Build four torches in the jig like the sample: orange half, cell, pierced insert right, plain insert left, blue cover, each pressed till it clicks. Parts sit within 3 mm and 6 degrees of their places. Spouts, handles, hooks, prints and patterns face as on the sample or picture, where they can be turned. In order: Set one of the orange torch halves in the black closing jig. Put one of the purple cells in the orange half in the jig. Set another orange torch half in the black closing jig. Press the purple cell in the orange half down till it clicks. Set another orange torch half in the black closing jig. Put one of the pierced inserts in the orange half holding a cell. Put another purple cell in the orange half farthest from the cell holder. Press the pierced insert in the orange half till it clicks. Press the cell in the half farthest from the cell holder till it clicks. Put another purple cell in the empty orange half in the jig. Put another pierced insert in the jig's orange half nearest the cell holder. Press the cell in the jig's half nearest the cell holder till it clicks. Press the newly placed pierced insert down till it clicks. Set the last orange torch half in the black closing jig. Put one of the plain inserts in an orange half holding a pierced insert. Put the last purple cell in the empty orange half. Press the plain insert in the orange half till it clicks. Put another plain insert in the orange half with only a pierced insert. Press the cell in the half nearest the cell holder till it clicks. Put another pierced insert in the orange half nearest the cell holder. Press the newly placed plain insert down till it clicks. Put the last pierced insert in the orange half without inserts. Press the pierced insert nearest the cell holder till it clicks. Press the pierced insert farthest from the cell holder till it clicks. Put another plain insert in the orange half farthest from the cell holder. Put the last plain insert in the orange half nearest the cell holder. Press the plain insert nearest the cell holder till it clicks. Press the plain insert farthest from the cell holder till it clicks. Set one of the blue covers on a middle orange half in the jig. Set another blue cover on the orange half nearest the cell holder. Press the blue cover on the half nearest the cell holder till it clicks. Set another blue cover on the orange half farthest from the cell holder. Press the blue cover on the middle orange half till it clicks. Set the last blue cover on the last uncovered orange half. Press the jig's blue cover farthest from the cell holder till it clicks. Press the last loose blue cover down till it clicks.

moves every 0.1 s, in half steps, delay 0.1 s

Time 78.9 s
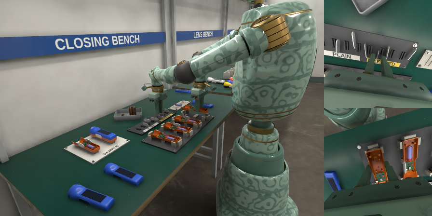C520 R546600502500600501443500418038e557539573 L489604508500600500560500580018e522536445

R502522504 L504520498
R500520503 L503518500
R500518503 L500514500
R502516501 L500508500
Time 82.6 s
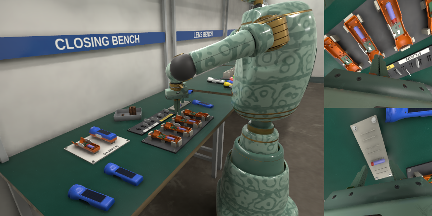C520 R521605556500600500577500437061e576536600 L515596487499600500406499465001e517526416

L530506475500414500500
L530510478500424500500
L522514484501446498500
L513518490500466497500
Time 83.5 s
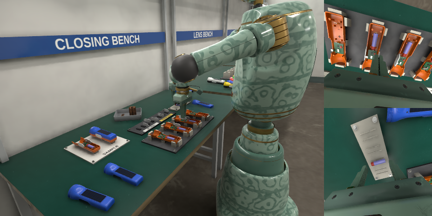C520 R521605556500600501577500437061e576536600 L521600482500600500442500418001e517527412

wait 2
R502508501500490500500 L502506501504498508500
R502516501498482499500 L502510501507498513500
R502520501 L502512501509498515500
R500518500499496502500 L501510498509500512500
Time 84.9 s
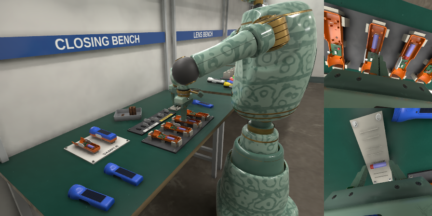C520 R521610556500600500582500443061e577538599 L522603482498600501443499418001e518529413

hold
hold
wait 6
L500500497500500500510
L500500497500500500507
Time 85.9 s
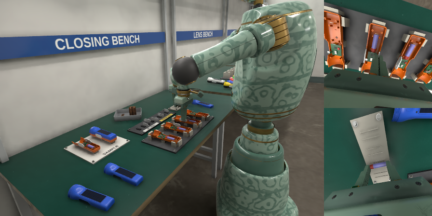C520 R521609556500600500582500443045e577538599 L521603482498600501443499418001e518529412

hold
hold
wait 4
L502498501
L502490501
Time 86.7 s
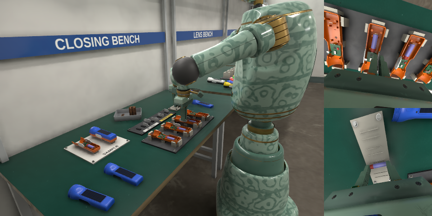C520 R521609556500600500582500443045e577538599 L521604482498600501443499418006e518529412

L502482501500502500525
L502482507500512500500
L505488514501524498500
L507498521500534497500
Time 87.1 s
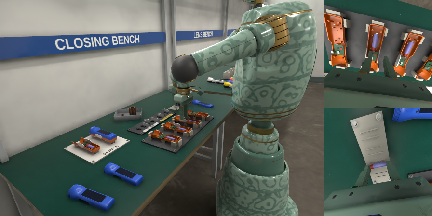C520 R521609556500600500582500443045e577538599 L522601484499600501436500423031e517527413

L508506522500538497500
L506506515501526498500
L503502505
hold
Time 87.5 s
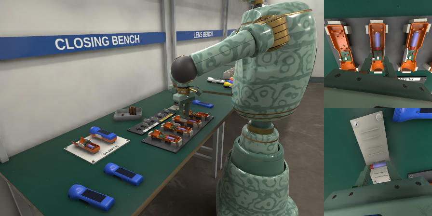C520 R521609556500600500582500443045e577538599 L523601487500600501423501436031e517528416

hold
hold
L500504500498500499500
L501506498
L503508500
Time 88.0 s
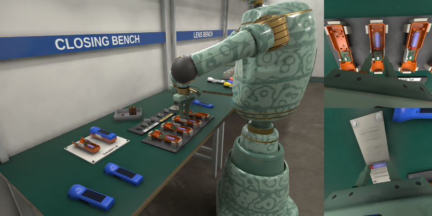C520 R521609556500600500582500443045e577538599 L523602487501600501424501436031e517529416

L502510501501500498500
L502516501
L501522498504500498500
L501528498504500498500
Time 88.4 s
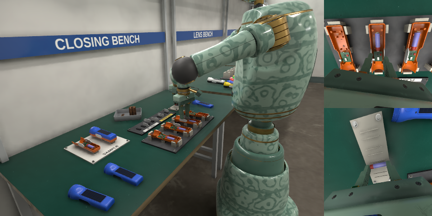C520 R521609556500600500582500443045e577538599 L523602487501600502423502436031e518529416

L501532498502500497500
L501524498500500497500
L502512497497500500500
L501504498496500502500
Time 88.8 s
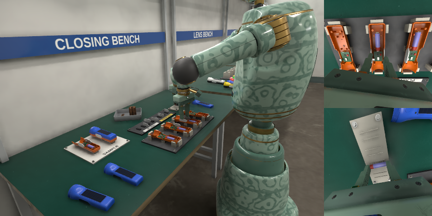C520 R521610556500600500582500443045e577538599 L523602487501600502423502436031e518529416

L501496498497500500500
L501494498
L501496498500500500500
hold
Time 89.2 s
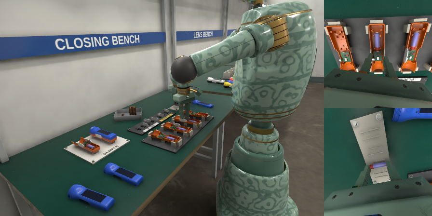C520 R521609556500600500582500443045e577538599 L523602486500600500423501436031e517528417

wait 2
L500498500
R503492500 L499492502
R503476500 L493478502
R505460491 L481474508500498500500
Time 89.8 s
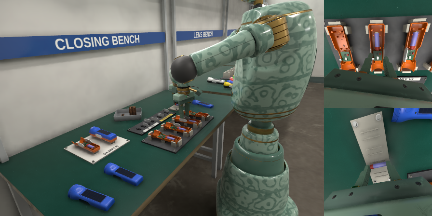C520 R521608556500600500582500443045e577537600 L523600487501600501423501436031e517527417

R514448473 L460480515500492500500
R526454447 L444490520500486500487
R539470421 L439496523500482500500
R547486405 L439500523499478502500
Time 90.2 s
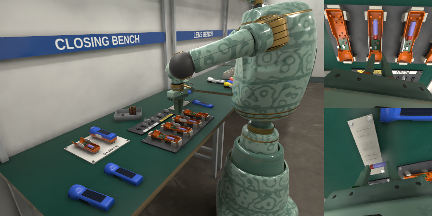C520 R526599546499600500582500443045e574534599 L512597491501600501429501429018e516525420

R551494400 L440502522499476502500
R551498400 L440502522500476503500
R551500400 L439502523502476501500
R548498400 L439502523500476500500
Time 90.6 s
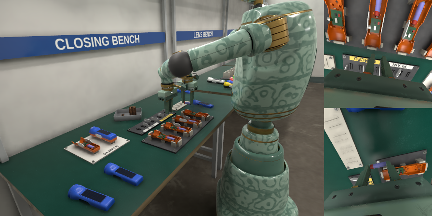C520 R536598525499600500582500443045e566536590 L500598495501600500442500418018e516525427

R549498401e461518434 L439504523500476500500
R547502407e467520431 L441508523500478503500
R540508420e474520436 L443514521500480503500
R530512439e485518450 L454518517500484503500
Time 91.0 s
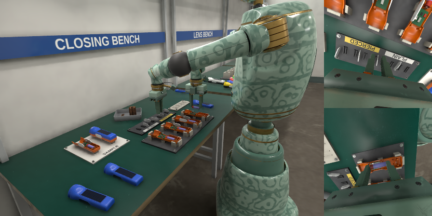C520 R545599506499600500582500443045e559540577 L487599500501600500456500410018e517526437

R517518468 L473524509500490503500
R507514488 L489518504500494503500
R502508497
L500502500500500500500
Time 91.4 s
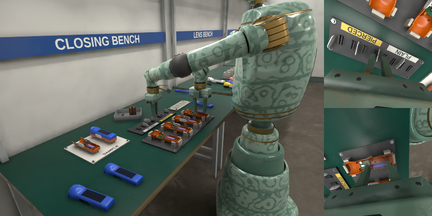C520 R547602502499600499582500443045e559542573 L483603501500600500461500408018e518528441

hold
hold
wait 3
R503506500501502498500 L503506500
R504514501 L503516500
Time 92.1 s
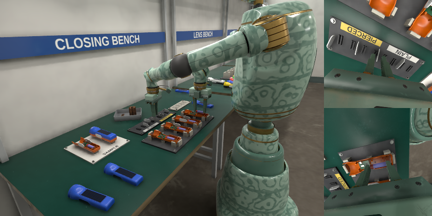C520 R547602502500600499582500443045e559542573 L483603501500600500461500408018e518529441

R504516501 L503522500
R502514501502500501500 L501520498
R500508500 L500512500
R500506500500500500510 L500506500
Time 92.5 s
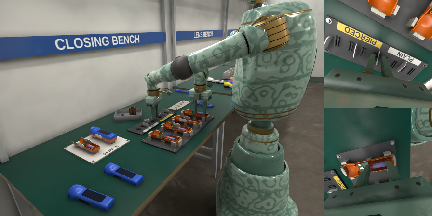C520 R547605502500600500582500442045e560544573 L484608501500600500461500408018e519531442

R502504501500500500505
R502502501
hold
hold
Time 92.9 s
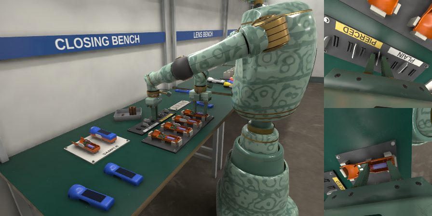C520 R547605502500600500582500442050e560544573 L484608501500600500461500408018e519531442

L503500500500500500482
hold
hold
L500498500
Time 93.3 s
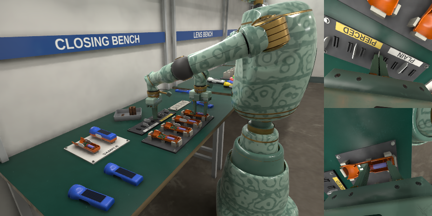C520 R547605502500600500582500442050e560544573 L484608501500600500461500408001e519531442

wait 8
R501486498499498502500 L503484500
R504474495497498500500 L502466497
R518478486 L510448485502502501500
R532494479 L519444466500504500500
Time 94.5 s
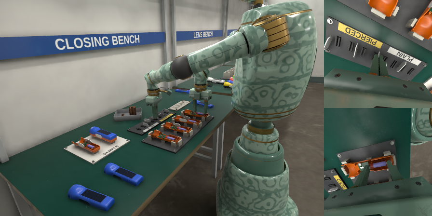C520 R548602501500600499582500443050e559543573 L484604501500600500461500408001e517528438

R533504478 L536456442500508500500
R524510483 L546472422498512499500
R512518491 L552488411498514499500
R505524497 L554496408500514497500
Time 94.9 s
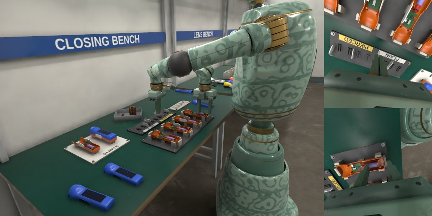C520 R553604497500600499582500443050e559544570 L491596488499600500455500411001e516523419

R503528500 L556500409500512497500
R503530500 L553502410500512497500
R503520500 L549506419498512499500
R504510501 L539512431498512499500
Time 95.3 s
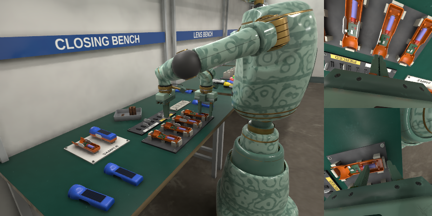C520 R553605497497600500582502443051e559545569 L502595470499600500447500415001e520523400

R504498501 L526518454500508497500
R504490501 L516518477500504497500
R502488501 L506512492
R500492500
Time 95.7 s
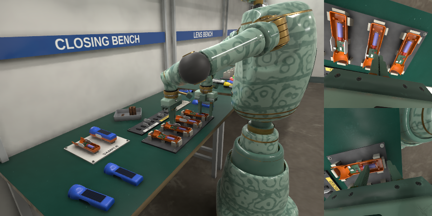C520 R554604497499600500582500443050e559544570 L507599462500600500443500418001e523524394

hold
hold
hold
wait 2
R497486500e499496502 L500508503502502507500
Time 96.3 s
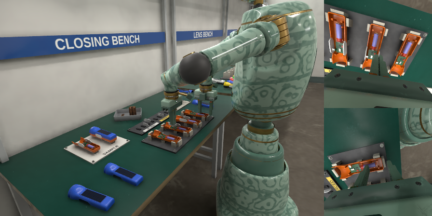C520 R553604497500600499582500443050e559544570 L507599462500600500443500418001e523524394

R488474503500502500500e493488502 L500516503506502512500
R463474512500514500500e491480508 L500516500509500515500
R437482519500530500468e491480511 L500510500507500513500
R415490525500552500500e493482509 L501506498503500505500
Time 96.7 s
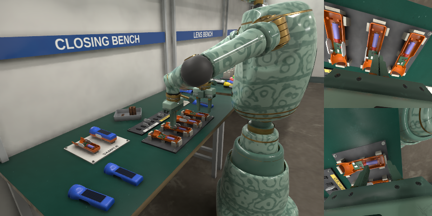C520 R548599499500600499578500438050e557541571 L507602462493600504442499418001e525526391

R401496529500568500500e493484505 L503504500498500496500
R397500531500574500500 L501504498493500489500
R397500531500576500500 L501502498490500487500
R395500530500576500500
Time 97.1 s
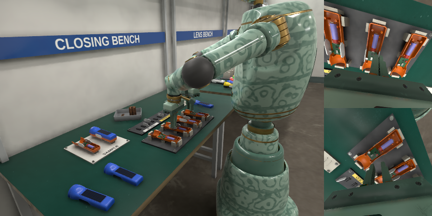C520 R528599505500600499541499409018e555537571 L507603462496600502442499418001e524526394

R395500530502576501500
R397500528502576501500
R399502528502574501500
R409510525499570502500 L502500501
